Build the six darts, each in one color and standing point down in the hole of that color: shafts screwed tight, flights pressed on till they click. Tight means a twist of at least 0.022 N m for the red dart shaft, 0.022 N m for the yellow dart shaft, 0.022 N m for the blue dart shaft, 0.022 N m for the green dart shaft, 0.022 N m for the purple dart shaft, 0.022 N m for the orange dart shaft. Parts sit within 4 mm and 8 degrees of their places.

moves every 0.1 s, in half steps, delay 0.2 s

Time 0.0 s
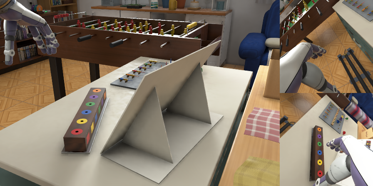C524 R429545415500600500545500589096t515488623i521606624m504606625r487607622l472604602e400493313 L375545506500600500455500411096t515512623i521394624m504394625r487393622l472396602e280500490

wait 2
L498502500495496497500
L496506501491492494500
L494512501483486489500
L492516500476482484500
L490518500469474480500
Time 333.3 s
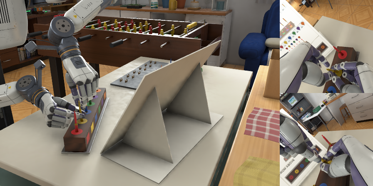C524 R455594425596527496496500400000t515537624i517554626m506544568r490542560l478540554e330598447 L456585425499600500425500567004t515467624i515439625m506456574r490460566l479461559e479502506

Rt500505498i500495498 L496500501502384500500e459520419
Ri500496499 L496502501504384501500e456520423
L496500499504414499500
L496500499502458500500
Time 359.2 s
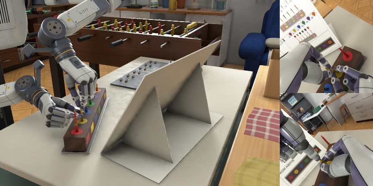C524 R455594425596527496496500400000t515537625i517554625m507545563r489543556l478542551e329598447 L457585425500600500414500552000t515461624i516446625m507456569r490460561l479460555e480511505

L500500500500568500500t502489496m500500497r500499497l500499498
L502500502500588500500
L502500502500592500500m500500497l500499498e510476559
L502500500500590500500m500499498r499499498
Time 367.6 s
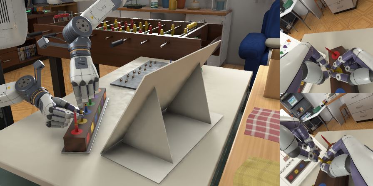C524 R455594425596527496496500400000t516537624i517555626m507545563r489543556l478542551e329598447 L456585425500600500473500596000t515462624i516447626m506456572r490460564l479461558e483507520

Lm500500497l501499498
Lm500500497r500500497l500500498
L498500500500510500500
L498502500500534500500i502513495m500500497r500499497l500500498e499476504
L500502500500556500500
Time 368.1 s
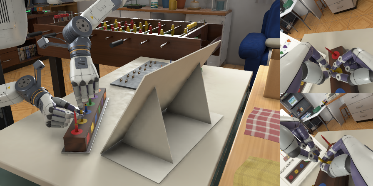C524 R455594425596527496496500400000t516537624i517555626m507545563r489543556l478542551e329598447 L456585425500600500473500596000t515462624i516447626m506456568r490460560l479460555e483507520

L500500500500556500500m500500497l500499498e492452491
L502500500500534500500
Lt501487496m500499498r499499499
L500500500t501488496i502512496l500499499
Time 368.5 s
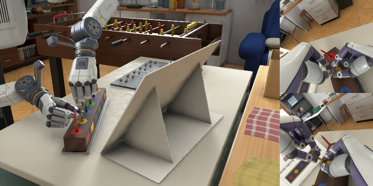C524 R455594425596527496496500400000t516537624i517555626m507545563r489543556l478542551e329598447 L456585425500600500504500600000t515462624i516447626m506456565r490459558l479460552e482500519

Lt500492497i501508497
L498500500500506500500t500494498i501506498m500500501r500499500l500499500
L498500500500524500500m500500502r500499501l500500501
L500500500500540500500m500500503r500500502l501501502e503514504
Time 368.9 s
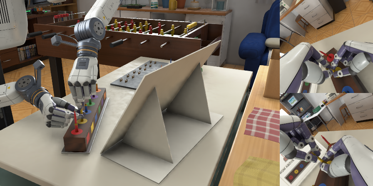C524 R455594425596527496496500400000t516537624i517555626m507545563r489543556l478542551e329598447 L456585425500600500509500600000t515462624i516447626m506455563r490458557l478459551e482499519

L502500500500548500500i501507498
L502502500500552500500
L500500500500562500500
L498500500500572500500
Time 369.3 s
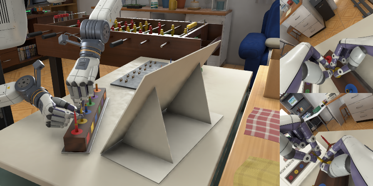C524 R455594425596527496496500400000t516537624i517555626m507545563r489543556l478542551e329598447 L456585425500600500532500595000t516462624i516446626m506455566r490458558l479459553e482502519

L498500498500582500500t500492498i502510497
L500502498500594500500t500491497i502511496m500500499r500499499l500499499e488546441
L500502498500602500500t500489497i502511496m500500498r500499498
L500500498500606500500t500488496i502511496e473516408
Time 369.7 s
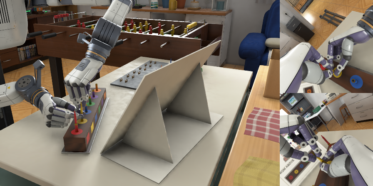C524 R455594425596527496496500400000t516537624i517555626m507545563r489543556l478542551e329598447 L456585425500600500573500569000t516462624i516447626m506455566r490458559l479459553e483515517

L500500498500606500500i501509496m500500498r500499498l500500499
L499498496500606500500
L497500496500606498500e454500407
L497500495500608498500
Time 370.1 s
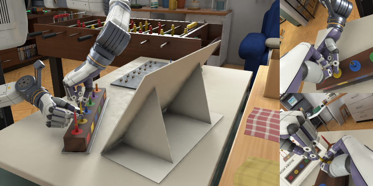C524 R455594425596527496496500400000t516538624i517556626m507545563r489543556l478542551e329599447 L456585426499600500600501501000t516460624i518452625m506455564r490457557l478459552e478520501

L497500495499606496500e453482420
L497500496501606496500
L499498496501590496500
L499500496502552498500
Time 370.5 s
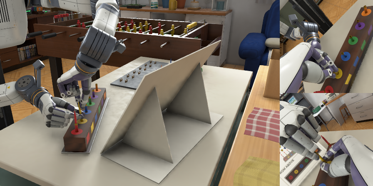C524 R455594425596527496496500400000t516539624i517556626m507545563r489543556l478542551e329598447 L456585426499600499574501433000t518459624i517451624m506455563r490457556l478459551e469520484

L499500496500518498500
hold
hold
Lt498492497i502509497
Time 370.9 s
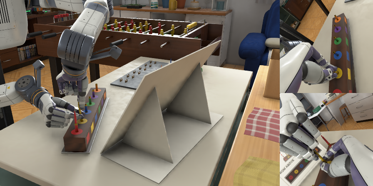C524 R455594425596527496496500400000t516539624i517556626m507545563r489543556l478542551e329598447 L456585426499600500541501409000t519460624i517450625m506455563r490457556l478459551e465519478

Lt497497499i500503499m500501503r500502502l500500501
Rt501507498i501489496 L498500498t496504500i499494500m500500506r500501504l500501503
Rt500504499i500493498 L498500498t496508501i498488501m500502509r500502505l500502505
Rt500502499i500494498m500499502r500500501l501500501 Lt496509501i499488500m500501508r500501504
R498500500t500503499m500499503r500499502l501499502 Lt495508500i499492500m500501504
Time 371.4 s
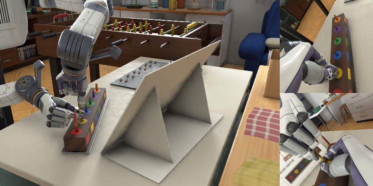C524 R455594425596527496496500400000t516539624i517556626m507545563r489543556l478542551e329598447 L456585425499600500540501409000t519459624i517450625m506456566r490458558l478459552e465518478

Lt498503500i500498500m500500502r500500502l501500502
Rt500506498m500500502l500499502 Lt499500500m500499501r500500502
Rt500505498 L502500500500482498500t501499500r500500502l501500502
Rr500500501 L500500500500440500500r500500502e517502523
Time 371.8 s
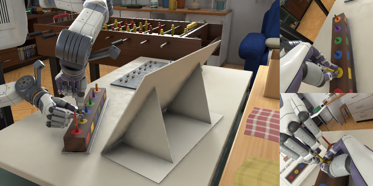C524 R455594425596527496496500400000t516537624i516555626m507544565r490542558l479541552e329598447 L455585425499600500540500408005t515468624i516439625m506457573r490459562l478461556e465518478

Ri501494498 L500500500500404500500t501499500r500500502l500500502
Rt500507498i501493497 L502500500500388500500
Rt500508498i501492497m500500499r500501499l501501499 L502502500500384500500e549510580
Rt500509497i501491497m500500498r500501498 L502500500500384500500r500501501
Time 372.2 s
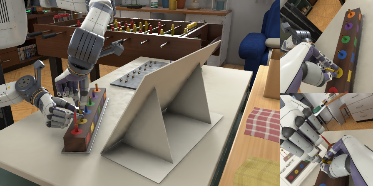C524 R455594425596527496496500400000t516537624i516555626m507544566r490542559l478541553e329598447 L455585425500600500570500429005t515468624i516439626m506456574r490459565l479461559e468519482

Rt501510497i502490497l500501498 L502498500498384500500e548496604
Rt500511497i502489496m500501498r500501498 L502496500498384500500
L502498502498384500500e534480603
L500500502498386500500
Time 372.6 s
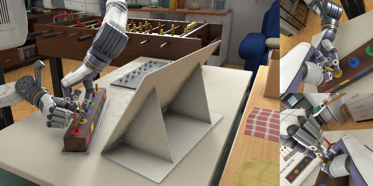C524 R455594425596527496496500400000t516538624i516555625m507544564r490543558l478542552e329599447 L456585425501600501600499503005t515467624i516439626m506456574r490460566l478461560e478520500

Rm500500499r500500499e498502500 L500498500498394500500e516440568
L498498500498416500500
L500498500498436500500e499432516
L500500500498446500500
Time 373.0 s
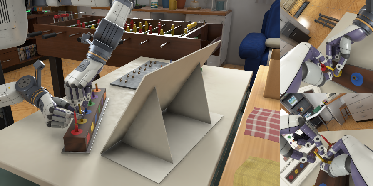C524 R455594425596527496496500400000t516538624i516554625m507545563r490543556l478542551e329598447 L456585425500600501568499573005t515467624i516439626m506456574r490460566l478461560e483513517

L500500500498448500500
L498500502500450500500e486434480
L496498503500454500500e492466491
L498500500500456500500e504510507
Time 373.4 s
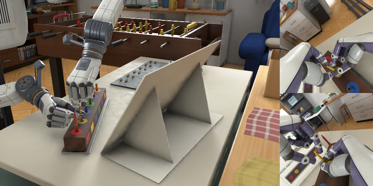C524 R455594425596527496496500400000t516538624i516554625m507545563r490543556l478542551e329598447 L457585425500600500532500595005t515467624i516439626m506456574r490460566l478461560e482499518

L500500500500456500500e512548520
L502498500500454500500e512560520
L502498500500464500500
hold
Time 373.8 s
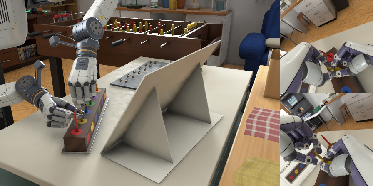C524 R455594425596527496496500400000t516538624i517554625m507545563r490543556l478542551e329598447 L456585425500600500501500600005t515467624i516439626m506456574r490460566l478461560e482499519

hold
hold
Rt500510496
Rt500505498i501495498
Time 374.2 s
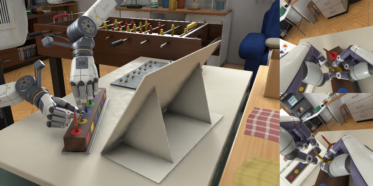C524 R455594425596527496496500400000t516538624i517554625m507545563r490543556l478542551e329598447 L456585425499600500485500599005t515467624i516439626m506456574r490460566l478461560e483504520

Rt500499500i500501500
Rt500498500i500502500
Rt500496500i499504500
Rt500493500i499507500m500499503r500499502l500499502
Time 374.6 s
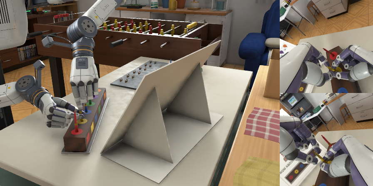C524 R455594425596527496496500400000t516538624i517555625m507545563r490543556l478542551e329598447 L456585425500600500485500599005t515467624i516439626m506456574r490460566l478461560e483504520

Ri499507500r500497504l501498503
Rt499496500i499505500m500499508r500498506l501498506
Rm500500504r500499504
Rr500500502
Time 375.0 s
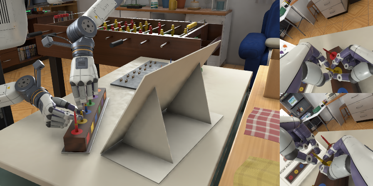C524 R455594425596527496496500400007t516531624i516562625m507544565r490542558l478541553e329598447 L456585425500600500485500599005t515467624i516439626m506456574r490460566l478461560e483504520

Ri500499500m499500502r500500502l500500502
Rr500500502l500500502
Rr500500502
Rm500500502r500500502
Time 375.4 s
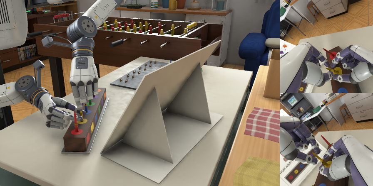C524 R455594425596527496496500400009t515530624i515564625m507544569r490541562l478539557e329598447 L456585425500600500485500599005t515467624i516439626m506456574r490460566l478461560e483504520

Rm500500502r500500502l501500501
R498500500m500500502
R496500501m500500502
Rm500500502
hold
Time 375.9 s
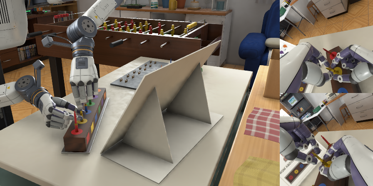C524 R455594425596527496496500400008t515530624i515563626m506544573r490541566l479539560e329598447 L456585425500600500485500599005t515467624i516439626m506456574r490460566l478461560e483504520

hold
Rt500505500i500495500
hold
Ri501494500
Rt500504500i501494500
Rt500504500i501494500
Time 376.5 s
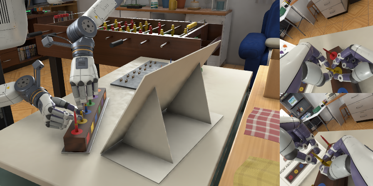C524 R454594425596527496496500400004t515533624i516560626m506544574r490541566l479539560e329598447 L456585425500600500485500599005t515467624i516439626m506456574r490460566l478461560e483504520

Rt500504500i501494500
Rt500502499i500496498
Rt501506498i501492497m500500498r500500499l500500498
Rt501510496i501490495m500500497r500500497
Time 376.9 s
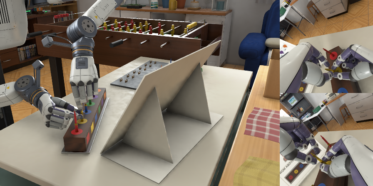C524 R454594425596527496496500400000t515536625i516555626m506544574r490541566l479539560e329598447 L456585425500600500485500599005t515467624i516439626m506456574r490460566l478461560e483504520

Ri502490496l501500497
Rt501511497m500500497r500500497
Rm500500497r500500497l501500497
Rm500500497
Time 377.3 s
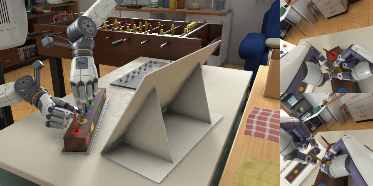C524 R454594425596527496496500400000t515536624i516554625m506544572r490541563l479539558e329598447 L456585425500600500485500599005t515467624i516439626m506456574r490460566l478461560e483504520

Rm500500497r500500497l500500498
Rm500500497r500501497l500500498
hold
Rm500500497r500501497l500501498
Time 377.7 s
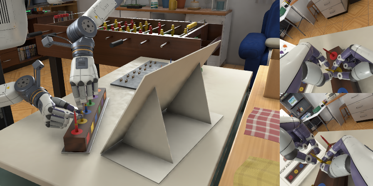C524 R454594425596527496496500400000t515537624i517554625m506544568r490540560l479539555e329598447 L456585425500600500485500599005t515467624i516439626m506456574r490460566l478461560e483504520

hold
hold
Ri501490497m500501498r499501499l500501499
hold
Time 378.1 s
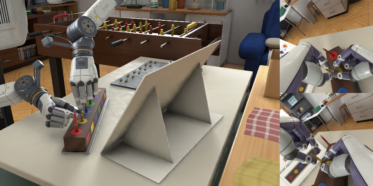C524 R454594425596527496496500400000t515537624i517554625m506544565r490541557l479540552e329598447 L456585425500600500485500599005t515467624i516439626m506456574r490460566l478461560e483504520

hold
hold
R500500498
L502500498
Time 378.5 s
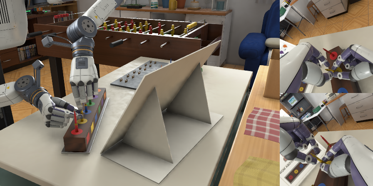C524 R454594425596527496496500400000t515537624i516554626m506545563r490542556l478541552e329598447 L456585425500600500485500599005t515467624i516439626m506456574r490460566l478461560e483504520

R500500498
hold
hold
L500500502
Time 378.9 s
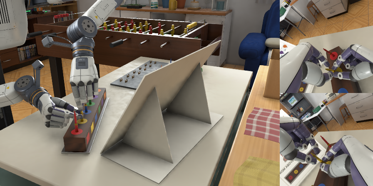C524 R454594425596527496496500400000t515537624i516554626m506545563r490542556l478541552e329598447 L456585425500600500485500599005t515467624i516439626m506456574r490460566l478461560e483504520

hold
L502500502
hold
hold
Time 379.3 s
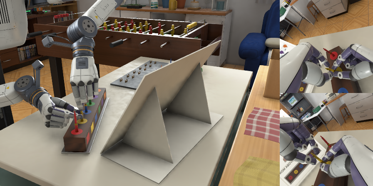C524 R454594425596527496496500400000t515537624i516554626m506545563r490542556l478541552e329598447 L457585425500600500485500599005t515467624i516439626m506456574r490460566l478461560e483504520

hold
Rt502512496i502489496r500501499l500501499 Lt500495500i500505500
Ri502488496
Lt500495500i501506500
Rt501512496 Lt500495500i501506500
Li501506500
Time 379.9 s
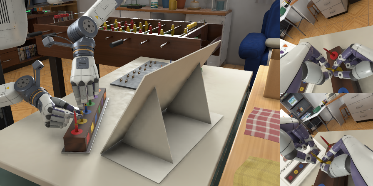C524 R454594425596527496496500400000t515537624i516554626m506545563r490543556l478542551e329598447 L457585425500600500485500599000t515463624i516443626m506456574r490460566l478461560e483504520

Lt500497499i500504498
Lt501493497i501508496m500500498r500499498l501500498
Lt502487495i502511495m500500497r500500497
Li502510495m500500497l501500497
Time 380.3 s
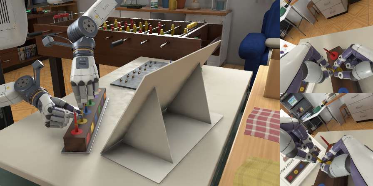C524 R454594425596527496496500400000t515537624i516554626m506545563r490543556l478542551e329598447 L457585425500600500485500599000t515463625i516446626m506456574r490460566l478461560e483504520

Lt501486496i502512496m500500497r500500497
Lm500500497r500500497l501500497
Lm500500497r500500497
L498500500500510500500t501488496i502514495m500500497r500500497l500500498
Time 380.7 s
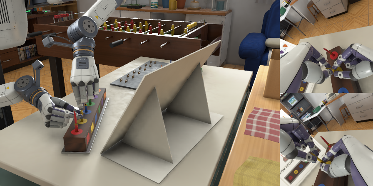C524 R454594425596527496496500400000t515537624i516554626m506545563r490543556l478542551e329598447 L457585425500600500485500599000t515461624i516445626m506456570r490460563l479461557e483504520

L498502500500530500500m500500497r500500497l500500498e498476498
L500502500500544500500
L502500500500548500500m500500497r500499498l500499498
L502500500498540500500e494478491
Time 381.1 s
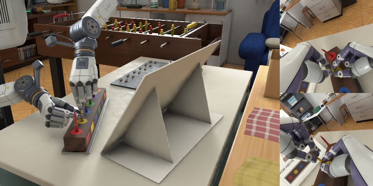C524 R454594425596527496496500400000t515537624i516554626m506545563r490543556l478542551e329598447 L456585425500600500498500600000t515461625i516445626m506456567r491460559l479461554e483502520

L502500500498522500500
L500500500500508500500m500499498r499499499l500499499
hold
hold
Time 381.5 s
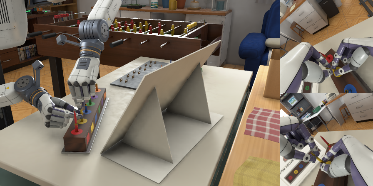C524 R454594425596527496496500400000t515537624i516554626m506545563r490543556l478542551e329598447 L457585425500600500521500598000t516461625i516445626m506456564r491459558l479460552e481497518

L500500500500520500500r500499499l500499499e506528509
L500502500500540500500
L500502500500550500500
L500500500500554500500
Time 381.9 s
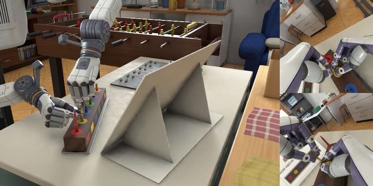C524 R454594425596527496496500400000t515537624i516554626m506545563r490543556l478542551e329598447 L457585425500600500530500595000t516461625i516445626m506455563r490458557l478458551e482499519

L500500500500566500500
L500502500500582500500t499493498i502508497r500499499e495556466
L498502498500592500500m500500501r500499500l500501501
L498500498500598500500t498492497i502510497
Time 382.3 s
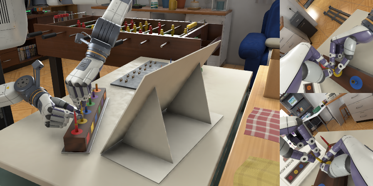C524 R454594425596527496496500400000t515537624i516554626m506545563r490543556l478542551e329599447 L457585425500600500567500574000t517461625i516445626m506455563r490458556l478458551e483512519

L498502498500600500500t498490496i501510496e475522417
L500502498500600500500t500489496i501509497l501500500
L500500498500600498500t500488496i501508497m500500499e463502408
L500500498500602498500t501488496i502509497
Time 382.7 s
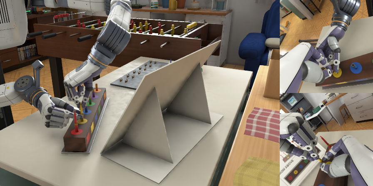C524 R454594425596527496496500400000t515537624i516555626m506545563r490543556l478542551e329598447 L456585425499600500599501514000t515461624i517450625m506455564r490457556l478459552e480520506

L499500496500602498500e455492411
L497500496502602498500i501509496l500499499
L500500498501600496500t500489496e458484435
L500500498500598498500
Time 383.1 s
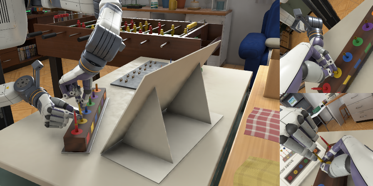C524 R454594425596527496496500400000t515538624i516555626m506545563r490543556l478542551e328598447 L456585425499600499584501445000t516459624i518451625m506455563r490457556l478459552e472521489

L500500498500570498500
L498500498502532498500
hold
hold
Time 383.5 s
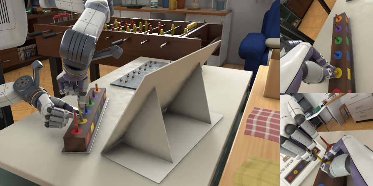C524 R454594425596527496496500400000t515538624i516555626m506545563r490543556l478542551e328599447 L456585425499600500542500409000t517459624i517451624m506455563r490457556l478458551e466519479

Rt501509497i502489496
Rt501504499i501495499 Lt499493497i501504498m500500502r500500501l500501501
Rt500499500i500501500 Lt498502499i499494500m500502504r500503503l501502505
Rt500497500i500503500 Lt497510500i498486501m500501509r500503506
Rt500495500i499504499 Lt497512501i498484502m500501505r500502508l501502507
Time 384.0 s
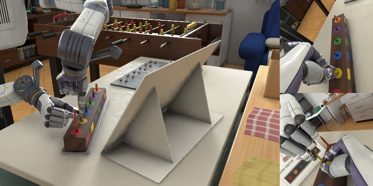C524 R454594425596527496496500400000t515538624i516555626m506545563r490543556l478542551e328599447 L456585425499600501540501409000t518459624i517451624m506455563r490457556l478458551e465518478

Rt500492500i499509499m500498503r500499504l501498503 Lt496512501i498487501m500500503
Ri499507499m500498504l500499503 Lt499506500i499495500m500500502l500501504
Rt500498500i499504499m500499508r500498507l500499503 Lt500501500r500500502
Rl501499506 Lm500500502
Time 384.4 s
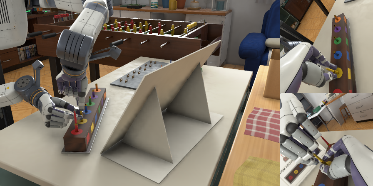C524 R454594425596527496496500400004t515533624i516560626m506545564r490543556l478542551e329599447 L456585425499600500540501409009t515470624i515436625m506456570r490460564l479461558e465518478

Ri500499500r500500504 Lm500500502
Rm500500502r500500502l501499504 Lm500500502
Rm500500502r500500502
Rm500500502l500499501
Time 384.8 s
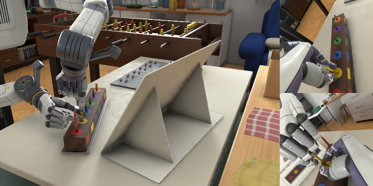C524 R454594425596527496496500400008t515530624i515564625m506543571r490541563l479540557e329599447 L456585425500600500540500409011t515471624i515435625m506457573r490460566l479461560e465518478

R496498499m500500502r500500502 L500494500
R490496500 L500486500
R480494500r500500501 L500474500
R472494502m500501501 L500466500e503474505
R474494501 L500468500
